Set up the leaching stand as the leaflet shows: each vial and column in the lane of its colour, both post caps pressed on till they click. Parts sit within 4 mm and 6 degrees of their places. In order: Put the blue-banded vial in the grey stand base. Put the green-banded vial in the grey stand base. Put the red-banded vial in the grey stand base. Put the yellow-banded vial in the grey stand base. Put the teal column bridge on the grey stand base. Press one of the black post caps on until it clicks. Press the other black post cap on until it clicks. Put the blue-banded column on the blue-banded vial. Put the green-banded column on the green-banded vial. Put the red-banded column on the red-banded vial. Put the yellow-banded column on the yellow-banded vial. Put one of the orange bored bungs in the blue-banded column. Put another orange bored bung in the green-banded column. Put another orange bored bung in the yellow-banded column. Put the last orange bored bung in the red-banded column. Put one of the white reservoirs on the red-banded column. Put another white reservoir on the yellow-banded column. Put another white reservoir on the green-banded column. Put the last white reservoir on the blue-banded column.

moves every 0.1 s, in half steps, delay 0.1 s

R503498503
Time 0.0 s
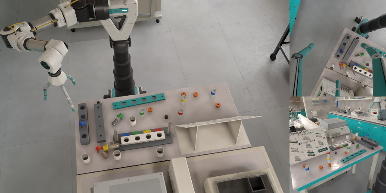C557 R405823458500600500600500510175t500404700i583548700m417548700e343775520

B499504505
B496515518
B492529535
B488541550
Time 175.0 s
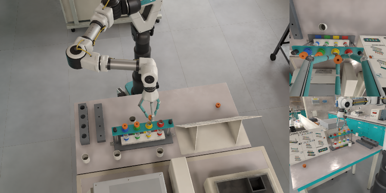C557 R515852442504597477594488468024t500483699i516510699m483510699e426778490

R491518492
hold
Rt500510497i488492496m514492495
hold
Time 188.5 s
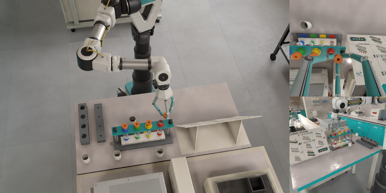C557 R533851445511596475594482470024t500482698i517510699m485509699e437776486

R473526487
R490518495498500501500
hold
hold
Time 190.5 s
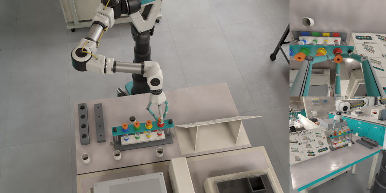C557 R530857443513596474593479470024t500482698i517510699m485509699e433779487

R501500510
R501500507
R501502502504500502500
R502504499510500502500
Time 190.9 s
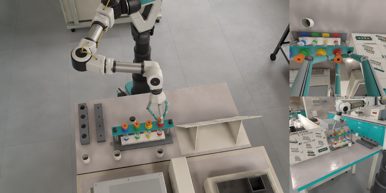C557 R530857443513596475593479470024t500482698i517510699m485509699e433780487

R502504493518500503500
R504504489527502503500
R505504488532500504500
R504504489534500505500t500512497i481490493m518489493e546492486
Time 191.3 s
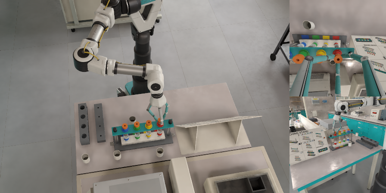C557 R530859442511599487593485467024t500482698i517510699m485509699e437779486

R503504495
R503502497
hold
hold
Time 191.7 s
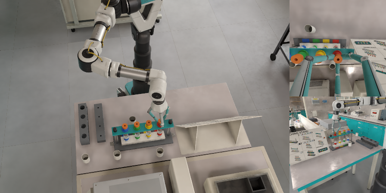C557 R530860442510599497594490466024t500482699i517510699m485508699e441778485

hold
Rt500509497i486492495m514492495
Rt500503499i495497498m505497498
Rt500499500i501500500m499500500
Rt500499500i501501500m499501500
Rt500498500i501501500m499501500
Rt500498500i502501500m498501500
R501498504t500494500i505503500m494503500
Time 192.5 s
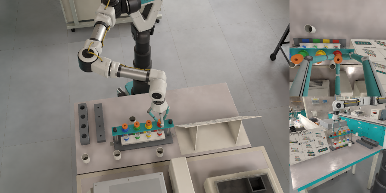C557 R530860442510599497594490466029t500480699i519511699m483510699e441778485

Rt500493500i506503500m493504500
Ri504502500
Rt500498501i501501501
Rt500499501
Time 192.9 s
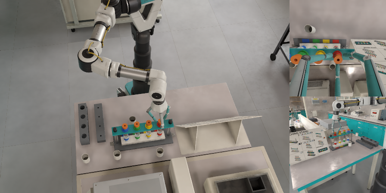C557 R530860442510599497594490466043t500472699i524514699m476514699e441778485

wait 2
R500474503
R500452497501500502500t500497500i502501500m498502501
R502442469501498504500t500494500i506503500m495503501
R505454438502494506500m495503500
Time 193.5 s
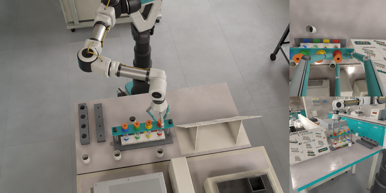C557 R530856441509600498594490466046t500470700i525515700m475515700e442776484

R504490407502492509500
R506524390502490511500
R504558388502490511500e610528490
R503582400501490510500e614542494
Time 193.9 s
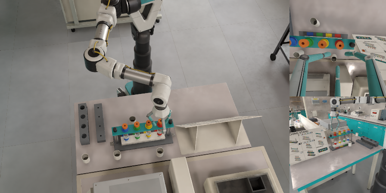C557 R530855426505600500596496471056t500466700i530517700m470517699e456777482

R501604425498494507500e601552498
R500616450497496505500
R499610474
R499596490
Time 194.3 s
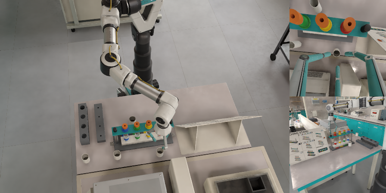C557 R530872413501600501597500474056t500466700i530517700m470517699e471786482

R499562498
R500532503
hold
hold
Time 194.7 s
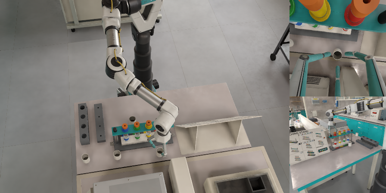C557 R530883412500600500597500474056t500466700i530517700m470517699e473791483

hold
R501514504
R500530503
R500542506
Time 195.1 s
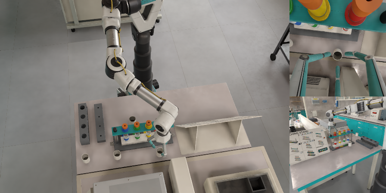C557 R530884412500600500597500474056t500466700i530517700m470517699e473792483

R498546504
R498542504
R501536504
R501524504
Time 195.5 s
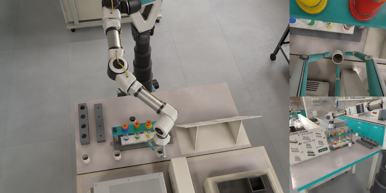C557 R530892412500600500597500474056t500466700i530517700m470517699e476796484

hold
R498502504
Rt500503500i497498500m502499500
Rt500505500i495497500m504498500
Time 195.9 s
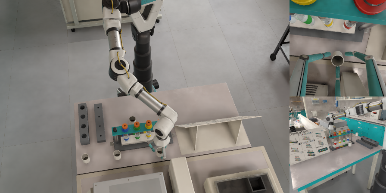C557 R530894412500600500597500474056t500466700i530517700m470517699e476797485

Rt500505500
Rt500506500i495497500m504498500
Rt500505500i495497500m504498500
Rt500505500i495497500m504498500
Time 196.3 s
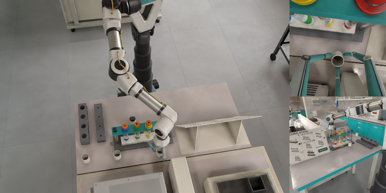C557 R530894412500600500597500474043t500473700i524514700m475515699e476797485

Rt500505500i495497500m504497500
Rt500506500i499499500m504497500
Rt500504499i495497498m504497499
Rt500508497i488493496m510494497
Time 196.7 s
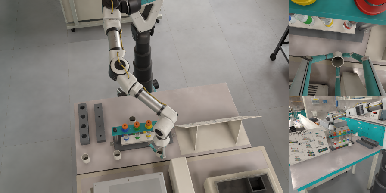C557 R530894412500600500597500474037t500477700i521512700m477513700e476797485

Rt500510496i484491494m514492495
Ri486492495
hold
hold
Rt500510497i485492495m514492495
